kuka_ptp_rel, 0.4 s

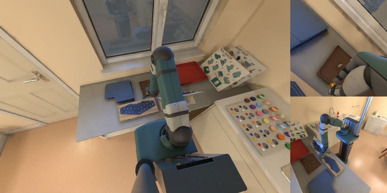R joints -3 55 125 -37 0, 512 36 82, 0 0 -100, 100 5 0, 1, tips 15 34 125, 16 58 127, 6 43 67. Torso joints 778. Base. Camera 6 160 933, 50 -9 -86, -19 -98 0

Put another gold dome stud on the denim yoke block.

PTP_REL {A1 -6.33, A2 0.28, A3 12.18, A4 -12.54, A5 0.03}
GRIP(0.0)
